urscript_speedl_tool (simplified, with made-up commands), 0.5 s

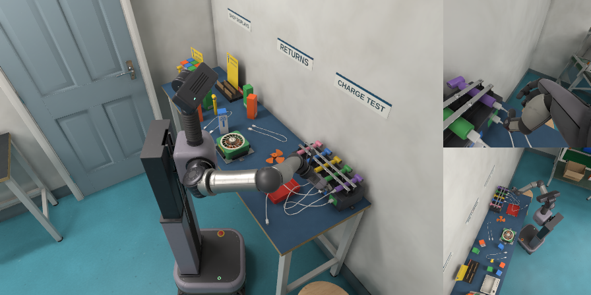R 375 1090 867, 52 81 28, 48 0 -88, 14, tips 14 20 91, 14 58 92, 6 36 62, -8 33 55. Base. Camera 1260, -6 69 73, 100 9 0

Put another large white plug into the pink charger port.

speedl(in_tool([0.000, 0.000, 0.000, 0.00, 0.00, 0.00]), a=5)
rq_move(209)
set_thumb([0.000, 0.000, 0.000])
set_index([0.000, 0.000, 0.000])
set_middle([0.000, 0.000, 0.000])
set_ring([0.000, 0.000, 0.000])
set_base([0.003, -0.012, 0.327])
